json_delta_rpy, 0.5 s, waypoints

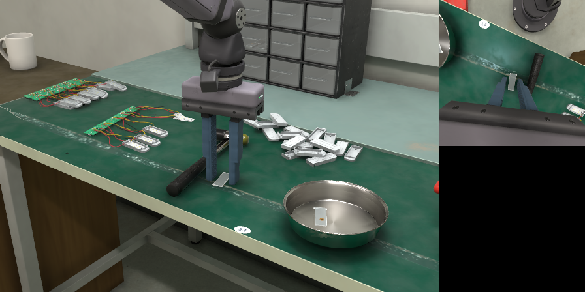R 443 428 12, 0 -1 -100, -86 51 0, 31. Camera 320 -373 443, 13 90 -42, 99 -15 0

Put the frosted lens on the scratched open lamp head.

{"arm": {"position": {"x": 0.1, "y": 0.4, "z": 2.0}, "grip": 0.10}}
